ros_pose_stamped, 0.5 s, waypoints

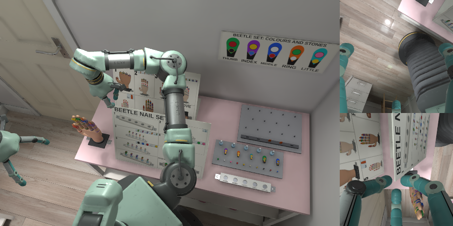R 471 -255 317, -3 -7 -100, -2 100 -7, 17, tips 0 -17 146, 14 8 147, -14 8 146. L 441 99 398, 0 0 -100, 0 -100 0, 142, tips 0 82 147, 71 -41 147, -71 -41 147. Base. Camera -131 -108 1149, 41 -28 -87, -68 -73 -8
right_pose: {position: {x: 0.4708, y: -0.2547, z: 0.3175}, orientation: {x: 0.008, y: -0.999, z: 0.035, w: 0.016}}
right_gripper: {position: 0.0174}
right_thumb: {thumb_x: 0.0000, thumb_y: -0.0169, thumb_z: 0.1463}
right_index: {index_x: 0.0143, index_y: 0.0084, index_z: 0.1465}
right_middle: {middle_x: -0.0143, middle_y: 0.0084, middle_z: 0.1464}
left_pose: {position: {x: 0.4411, y: 0.0988, z: 0.3976}, orientation: {x: -1.000, y: 0.000, z: 0.001, w: 0.000}}
left_gripper: {position: 0.1421}
left_thumb: {thumb_x: 0.0000, thumb_y: 0.0820, thumb_z: 0.1466}
left_index: {index_x: 0.0711, index_y: -0.0411, index_z: 0.1465}
left_middle: {middle_x: -0.0711, middle_y: -0.0410, middle_z: 0.1465}
base: {forward: 0.0000, left: 0.0000, turn_left: 0.000}

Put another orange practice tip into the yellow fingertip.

right_pose: {position: {x: 0.3349, y: -0.4272, z: 0.2926}, orientation: {x: 0.012, y: -1.000, z: 0.025, w: 0.013}}
right_gripper: {position: 0.0173}
right_thumb: {thumb_x: 0.0000, thumb_y: -0.0164, thumb_z: 0.1466}
right_index: {index_x: 0.0146, index_y: 0.0087, index_z: 0.1467}
right_middle: {middle_x: -0.0146, middle_y: 0.0085, middle_z: 0.1466}
left_pose: {position: {x: 0.4411, y: 0.0987, z: 0.3977}, orientation: {x: -1.000, y: 0.000, z: 0.001, w: 0.001}}
base: {forward: -0.0001, left: 0.0000, turn_left: 0.000}
